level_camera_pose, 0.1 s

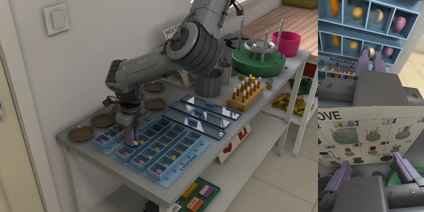R 253 483 1504, -34 87 35, 53 -12 84, 94. L -93 691 874, 0 100 0, -58 0 -82, 14. Base. Camera 739, 0 53 84, 100 0 0
R563621626466587535553488584094 L477673468500600500442500418014 B500500500

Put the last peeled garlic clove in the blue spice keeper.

L477677468500600500442500418012
